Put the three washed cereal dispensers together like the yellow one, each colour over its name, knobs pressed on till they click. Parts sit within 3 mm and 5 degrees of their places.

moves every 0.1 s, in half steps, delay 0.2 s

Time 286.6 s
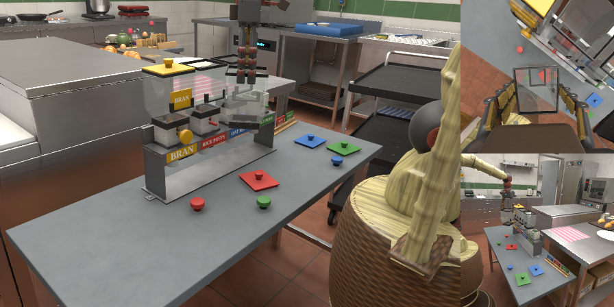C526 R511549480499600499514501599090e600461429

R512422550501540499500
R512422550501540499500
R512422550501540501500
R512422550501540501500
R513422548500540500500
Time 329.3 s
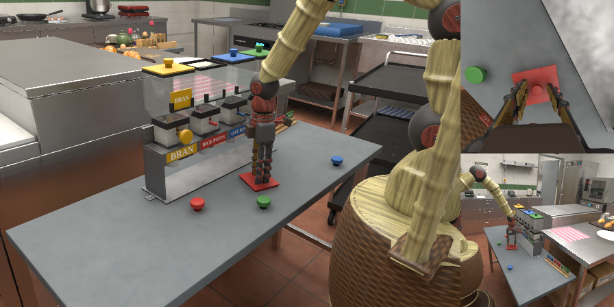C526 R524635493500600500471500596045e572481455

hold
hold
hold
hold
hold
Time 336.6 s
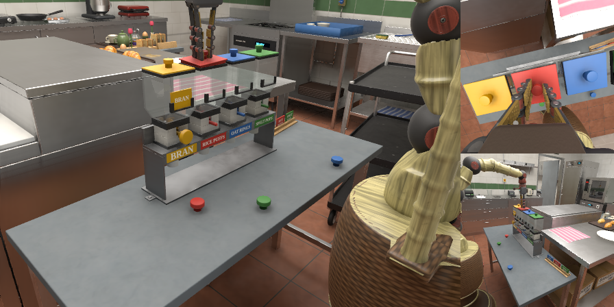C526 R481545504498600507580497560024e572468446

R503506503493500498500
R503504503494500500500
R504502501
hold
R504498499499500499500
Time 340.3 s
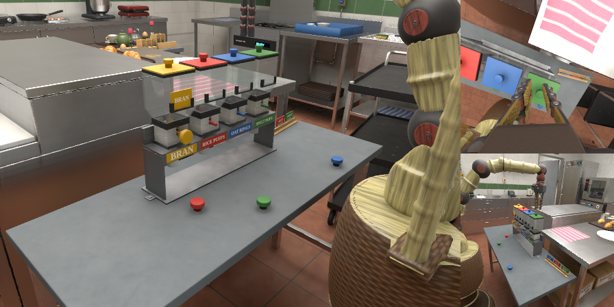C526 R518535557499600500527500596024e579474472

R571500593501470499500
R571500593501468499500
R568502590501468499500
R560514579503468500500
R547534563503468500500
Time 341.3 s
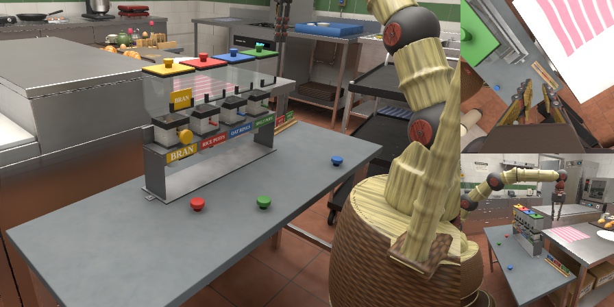C526 R545549594499600500472500596024e584490496

R499616496501470501500
R499614496501468501500
R500612494503468500500
R500614494500468500500
R500614494500468500500
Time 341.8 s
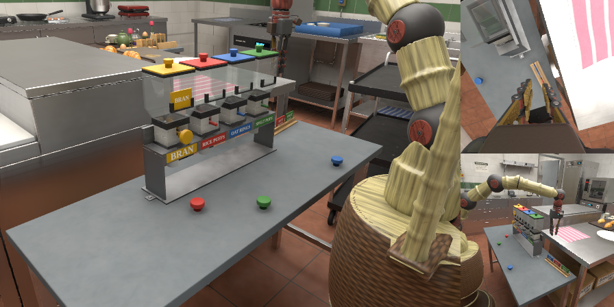C526 R545579594499600500446500584024e583494498

R501616496500468500500
R500612497503470500500
R501600496501472501500
R500586494501476501500
R500560497501482501500
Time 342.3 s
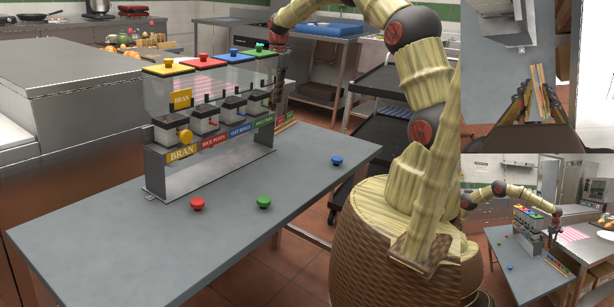C526 R545609594500600500426500567024e581503503

R500538497503490500500
R500514497
R500502497500498500500
R500494497
R500496497
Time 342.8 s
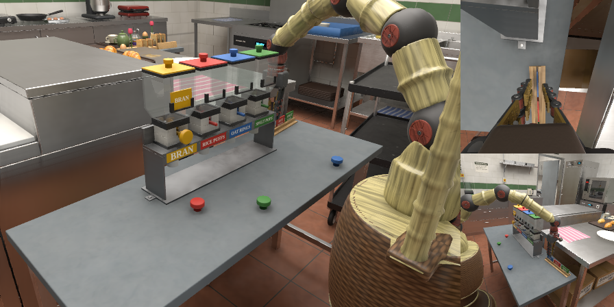C526 R545621594500600500419500558024e580506505

hold
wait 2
R497494497
R496494496
hold
hold
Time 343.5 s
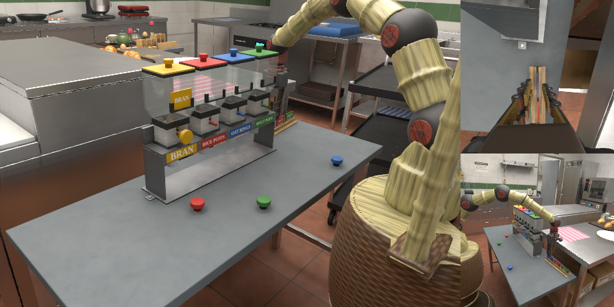C526 R545621594500600500418500558024e580507505

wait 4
R500500497
R500504497501502499500
R501510496501504499500
R500516497
R501518499
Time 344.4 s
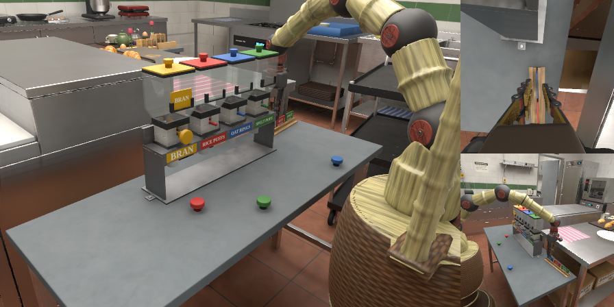C526 R545622594500600500419500558024e580507506

R501518499
R500512497
R501508496500502500500
hold
R500498497
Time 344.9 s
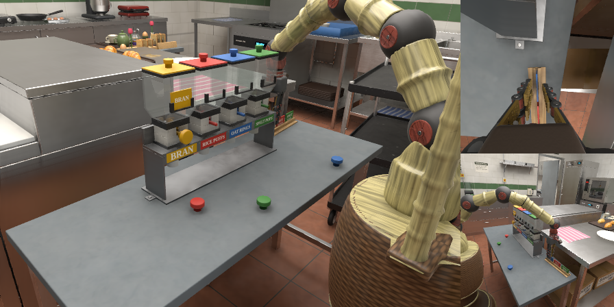C526 R545626594500600500419500559024e579509507

hold
R500496497501500501476
R500496497
hold
hold
hold
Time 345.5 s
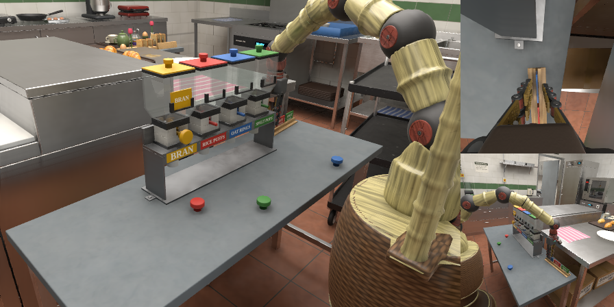C526 R545627594500600500420499560024e579509507

hold
hold
hold
hold
hold
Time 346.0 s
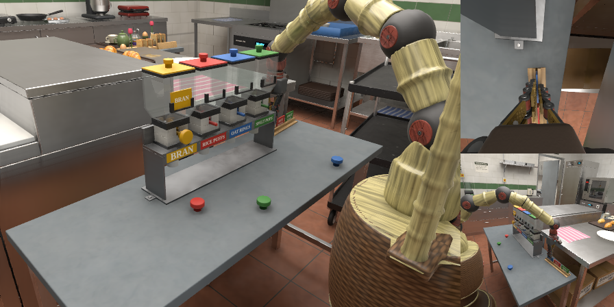C526 R545627594500600500420499560003e579509507

hold
hold
R500488497
R500478497
R504460493
R509448486501500501500
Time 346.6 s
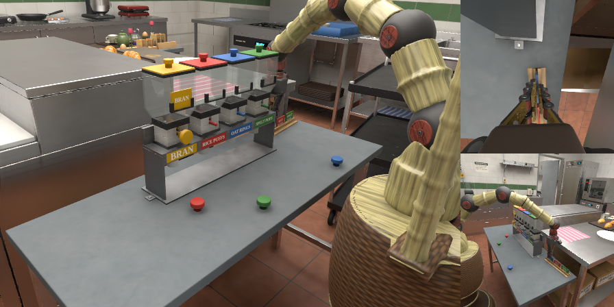C526 R545626594500600500420499560003e580508506

R517438469503502503500
R529440450504502504500
R544448430506502506500
R554458417506502506500
R558466408506502506500
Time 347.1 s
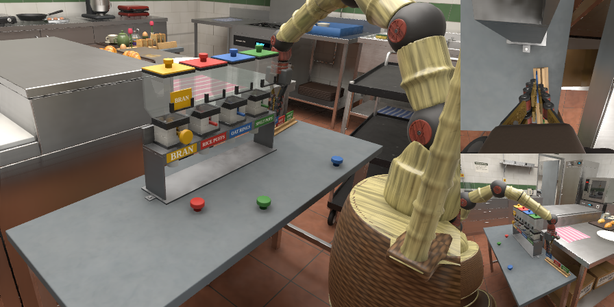C526 R549614587497600503420496560003e585494495

R560468406504502507500
R557466406504502507500
R550464407503502506500
R531460411504502504500
R510454415503504506500
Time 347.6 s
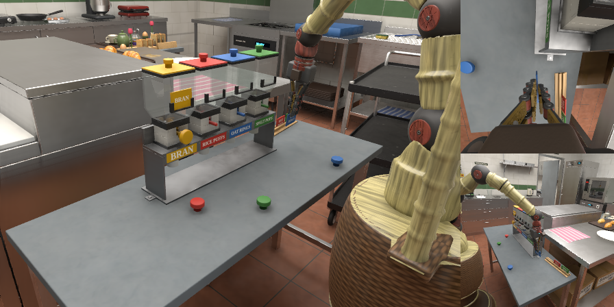C526 R564606564491599509422487561003e597477473

R480446422504502507500
R456440426504502507500
R442434428506502506500
R435432430504502507500
R433430431504502507500
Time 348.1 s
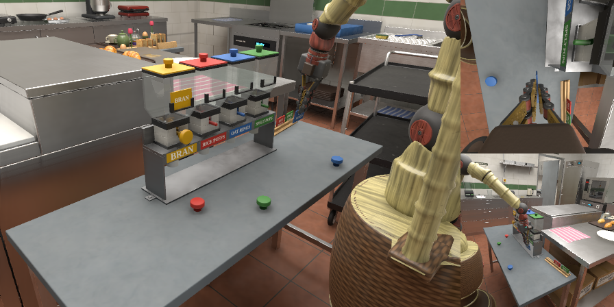C526 R561594544485598515425480562003e602468451

R433432431504502507500
R433432431504502507500
R433432431503502509500
R432432435504502510500
R429432441504502510500
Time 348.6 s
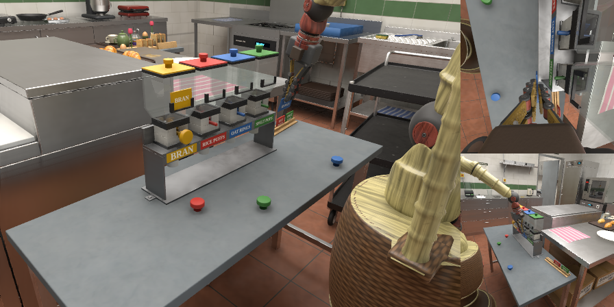C526 R545578527481596520427472563003e606463432

R423430455506502509500
R420430469504502507500
R421436485503502509500
R429444496503500509500
R449458499503500506500
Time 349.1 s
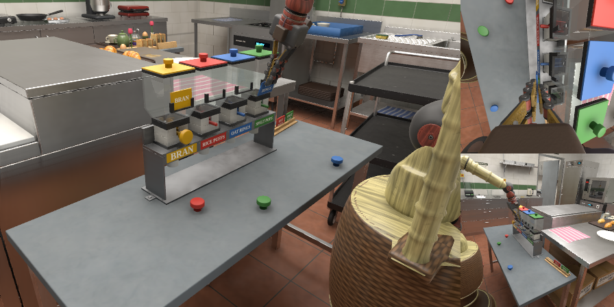C526 R526562514475594525431465563003e609461426

R469472499
R486484500
hold
R503496500
hold
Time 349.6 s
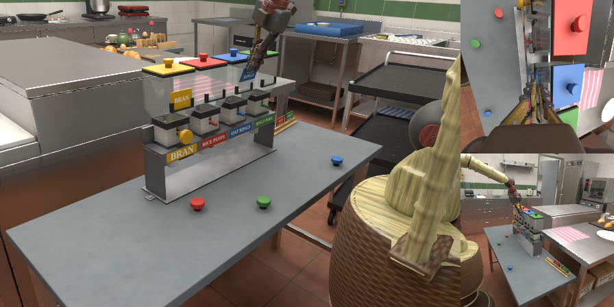C526 R516555514473593526432462563003e607461427

hold
hold
hold
R506498503
hold
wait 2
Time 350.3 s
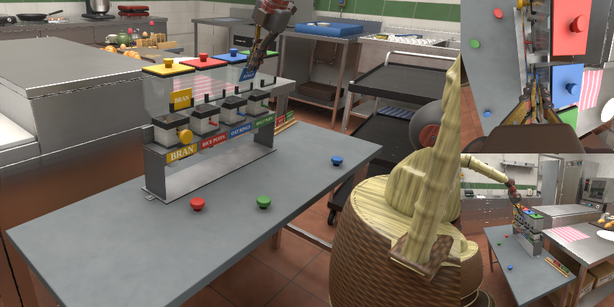C526 R517555515472592526432462563003e607461427

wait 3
R503498503499500504500
R501500504496498507500
R500504506491496508500
R498506507491494508500
R500508508491496508500
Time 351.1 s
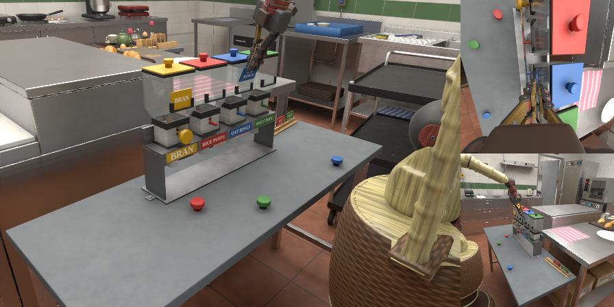C526 R516555515470592524433461563003e607461428

R500508506494496508500
R503506503
R504504501
R506502503
R506502503501502499500
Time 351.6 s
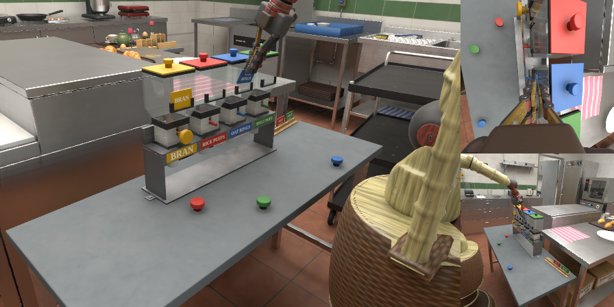C526 R516558517464591518433461563003e606462430

R504500501503502497500
R501498499504502496500
R500500497506504494500
R497500497507504493500
R497500497507504493500
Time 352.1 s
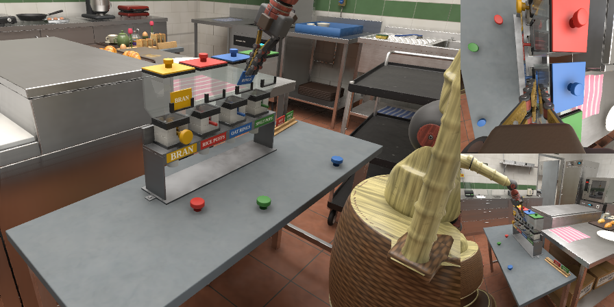C526 R516558517466592521433461563003e606462430

R499500499504504493500
R501500499
R501500499500502497500
R501500499500500497500
R501500499
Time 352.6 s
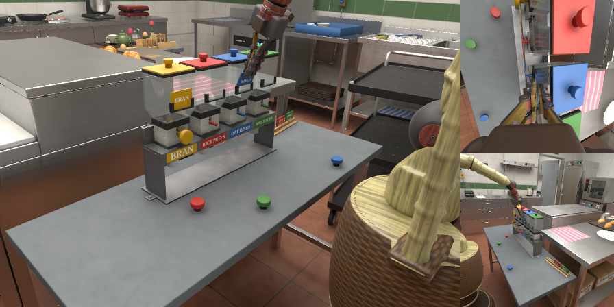C526 R515559516471592525432462563003e605462430

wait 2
R503500500500500500510
R503500500499500499506
hold
R503500500500500500500
hold
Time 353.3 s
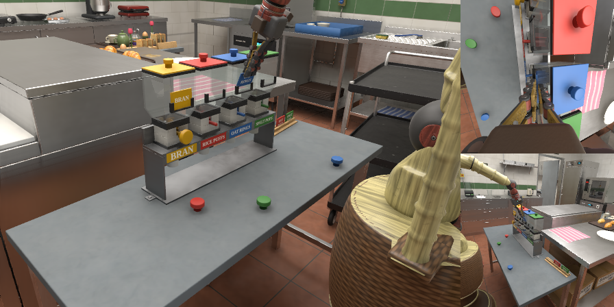C526 R514559516473593525432463563003e604462431

hold
hold
R504494499
R506490497
R507484496
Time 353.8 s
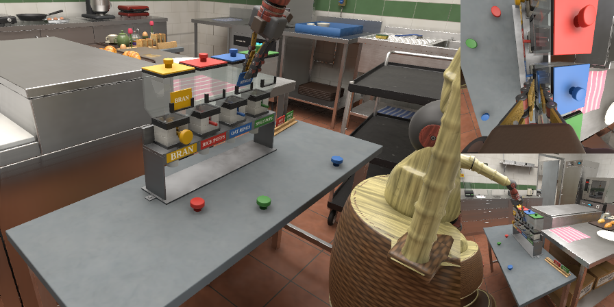C526 R515560516473593525432463563012e604462430

R509482494
R509482494
R509486494
R506488497
R504492499
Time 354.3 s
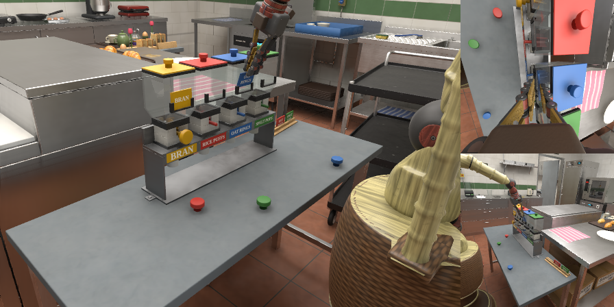C526 R516557515473593525432463563012e606461428

hold
hold
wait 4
R514498503
R528498509499500499500
R553496518497498497500
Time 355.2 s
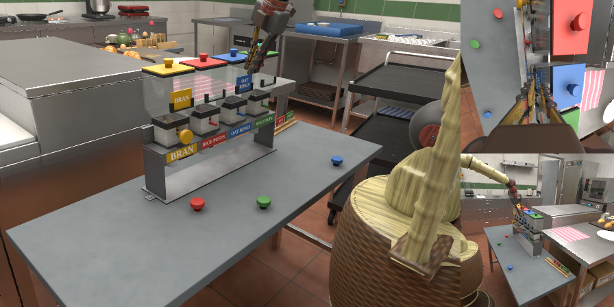C526 R516556515473593525432463563012e607461428

R574496528496498496500
R596498536494498494500
R604500541496498493512
R601510547494496491500
R588524554494496491500
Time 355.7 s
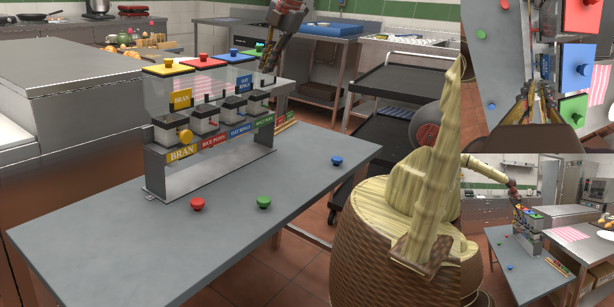C526 R532556521475594522430467563012e610461426

R570544563494498491500
R555560572494498491500
R545572576496498490500
R538576577496498490500
R535578577497498491500
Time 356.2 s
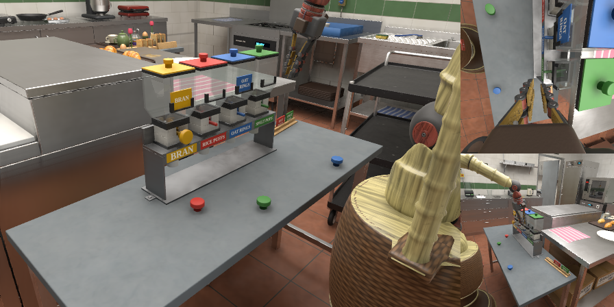C526 R551566537481597516426475563022e605463439

R536578577496498493500
R536578577496496493500
R533578580496496493500
R524576582496498493500
R514572587496498493500
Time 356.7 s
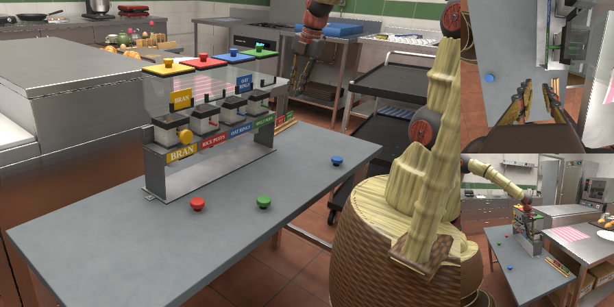C526 R560586556487599511423483561024e599471464

R503564592497496491500
R496560596497496491500
R487558599499498493500
R484558599497498494500
R484556599496498493500
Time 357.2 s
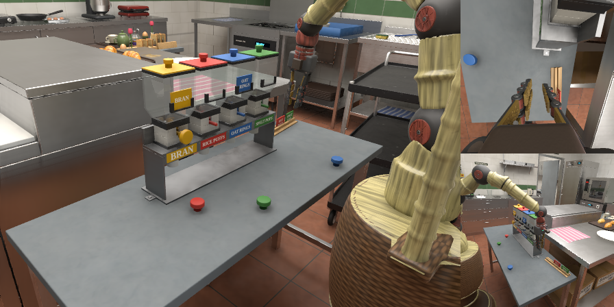C526 R562603580493600505420491560024e593487490

R484554599496496493500
R486550589497496494500
R487544576499498496500
R491530554
R492518532501500499500
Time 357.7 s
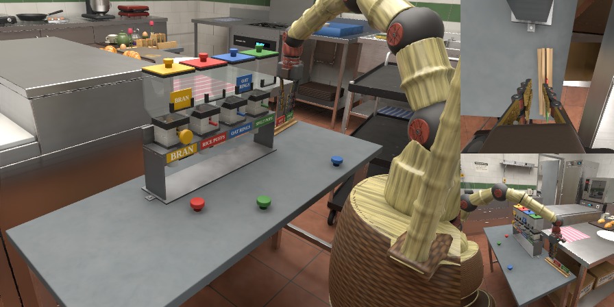C526 R559617604498600500419499558024e587511512

R497504514501500499500
hold
R499496499
hold
hold
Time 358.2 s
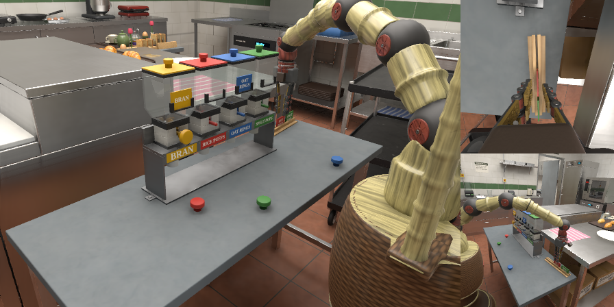C526 R558621611500600500419500558024e586517515

hold
hold
R497496494
hold
hold
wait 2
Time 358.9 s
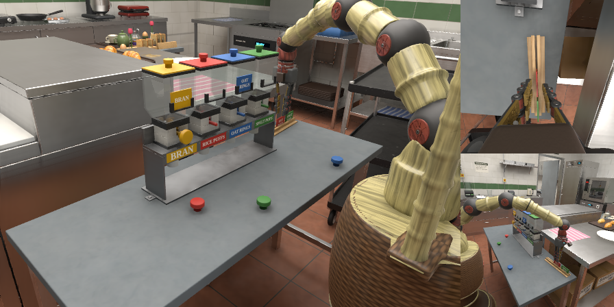C526 R557621611500600500419500558024e585517515

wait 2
R499498496
R499502496
R499510496
R499516496
R500520494
R500518494
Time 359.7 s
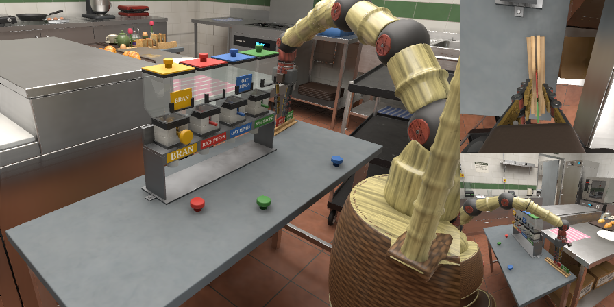C526 R557622610500600500419500558024e585518516

R501512496
R500506497
hold
hold
R500496497501500499476
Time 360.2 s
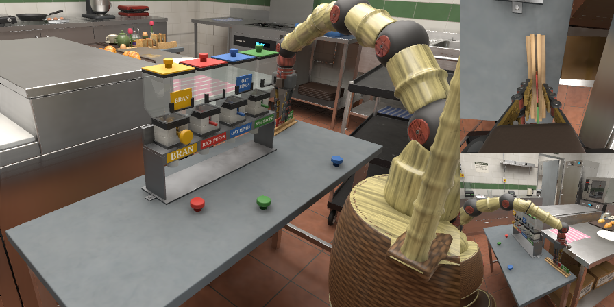C526 R557626610500600500419500558024e585519516

hold
hold
R500496497
hold
hold
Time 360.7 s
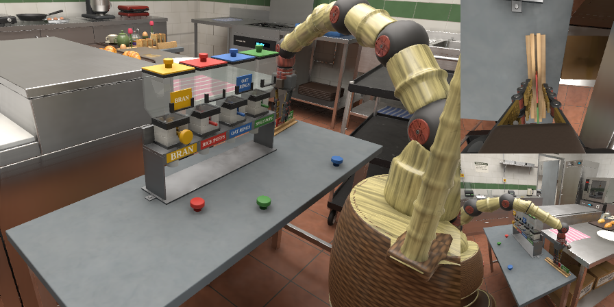C526 R557627610501600500419500558019e585519516

hold
hold
hold
hold
hold
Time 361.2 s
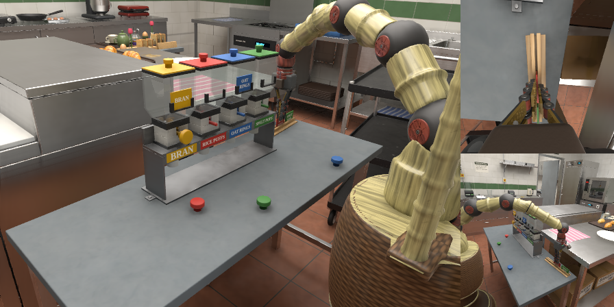C526 R557627610501600500419500558003e585519516

hold
R500488497
R500478497501500501500
R500460492
R500446480501500501500
R502438459503502503500
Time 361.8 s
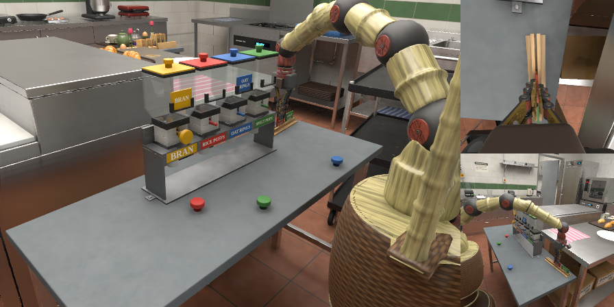C526 R557625610500600501419500558003e585517515

R505442436504502504500
R507454412504502504500
R507464395503502506500
R508474384503502506500
R509474383503502506500
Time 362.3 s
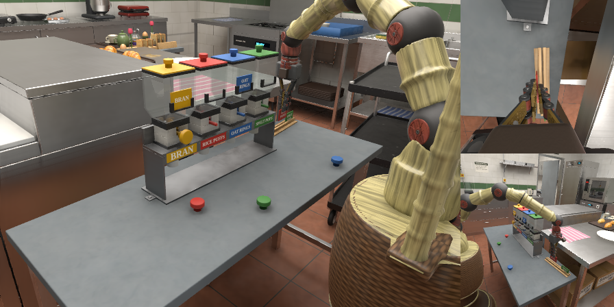C526 R558612596497600504419495559003e589497499

R509476383503502506500
R509474383501502504500
R509476383501502504500
R506474383503502506500
R498472388503502506500
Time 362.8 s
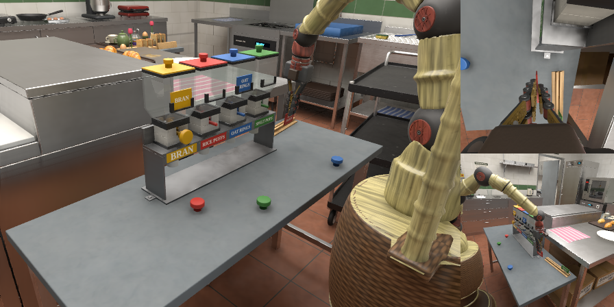C526 R560607567492599508421488560003e594479476

R486468394503502506500
R468462400503502506500
R452458407503502506500
R438452416503502506500
R428450420503502506500
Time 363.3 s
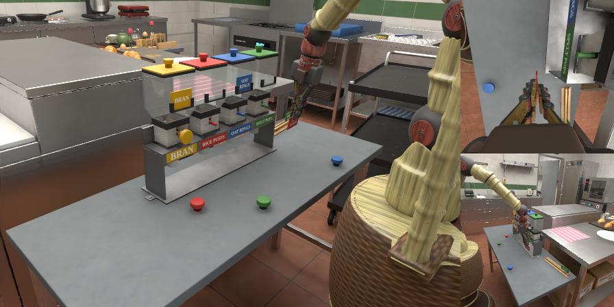C526 R556600540487598513423482561003e599469452

R426448421503502506500
R426450421503502506500
R426450421503502506500
R424448421504502507500
R424448421503502509500
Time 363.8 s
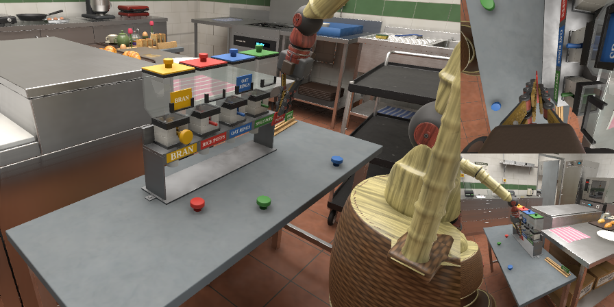C526 R539589519484597517425476562003e602465436

R426448421503502509500
R426448421501500507500
R425448422503500506500
R425448425503502506500
R428446431503502509500
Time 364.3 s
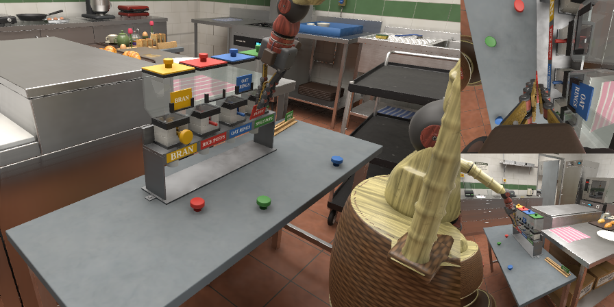C526 R520577499479595521428470562003e607463426

R427440451503502509500
R431434475503502509500
R439434503503502506500
R450438520503500506500
R466452525
